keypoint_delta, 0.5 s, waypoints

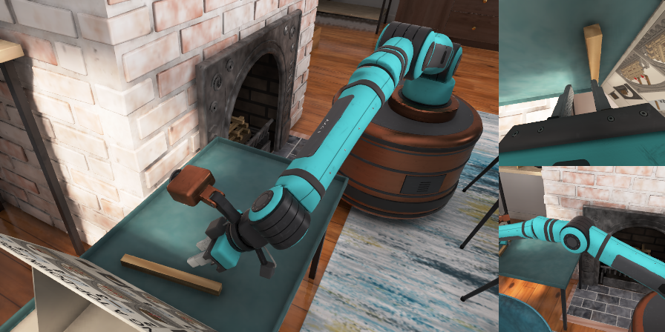R -85 586 470, -67 71 22, -31 0 -95, 34. Base. Camera 1100, 2 60 80, 100 -3 0

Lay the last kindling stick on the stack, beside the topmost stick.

R500500500500499500500499500 B502473500
